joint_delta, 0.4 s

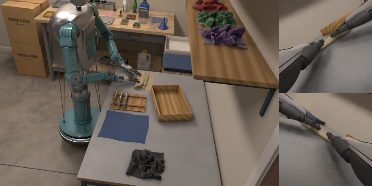R joints 7 20 -45 94 -19 -29 58, 431 -46 771, 28 31 -91, 92 18 34, 29, tips 56 104 75, 27 144 97, 3 153 102. L joints 25 33 -72 96 -30 -37 94, 431 69 771, 28 -31 -91, -92 18 -34, 29, tips 55 -104 74, 27 -143 96, 4 -151 104. Torso joints 364. Base. Camera 683 -1730 1960, -7 80 -59, 99 13 6

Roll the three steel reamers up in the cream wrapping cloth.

R539496490467537500490498t500500500i500500499m498496505 L527487499466535518487499t500500500i500500500m499502502 B500500500
